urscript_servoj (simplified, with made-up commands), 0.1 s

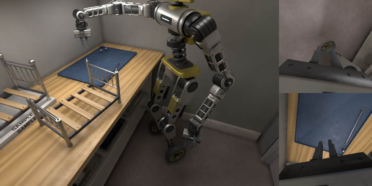R joints 88 51 -90 70 -90 88 -60, 531 -369 995, 0 1 -100, -98 20 0, 18. L joints -33 18 -2 64 -153 33 -146, 49 350 512, 0 0 -100, 71 -71 0, 30. Torso joints 468. Base. Camera 593 792 1430, -30 -73 -62, -92 38 0
right: servoj([1.5282, 0.8977, -1.5636, 1.2158, -1.5734, 1.5320, -1.0467])
right: rq_move(213)
left: servoj([-0.5734, 0.3146, -0.0336, 1.1244, -2.6777, 0.5693, -2.5525])
left: rq_move(185)
set_torso([0.468])
set_base([0.000, 0.000, 0.0000])

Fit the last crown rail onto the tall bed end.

right: servoj([1.4996, 0.9551, -1.5730, 1.3759, -1.5939, 1.5022, -0.8994])
set_base([0.000, 0.000, -0.0001])
